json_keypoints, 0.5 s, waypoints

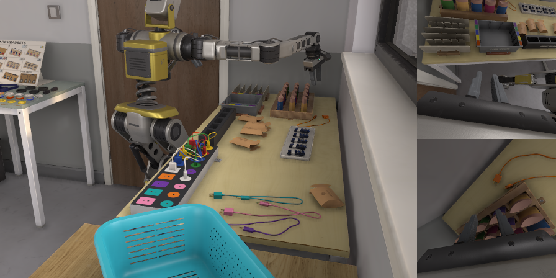R 429 -625 920, 27 -10 -96, -94 19 -29, 41. L 370 6 948, 0 -67 -74, -100 0 0, 22. Base. Camera -1478 -1189 1320, 80 49 -34, 52 -85 0
{"right": {"points": [396.1, -613.5, 1034.5, 457.5, -631.3, 928.5, 400.2, -619.7, 910.9]}, "left": {"points": [370.9, 86.2, 1037.2, 349.5, 5.8, 948.3, 391.3, 5.6, 948.2]}, "base": [0.0, 0.0, 0.000]}

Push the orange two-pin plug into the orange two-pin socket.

{"right": {"points": [370.6, -664.8, 978.6, 416.1, -697.5, 868.2, 379.7, -650.1, 856.0]}, "left": {"points": [370.7, 86.2, 1037.5, 349.3, 5.8, 948.6, 391.1, 5.6, 948.5]}}
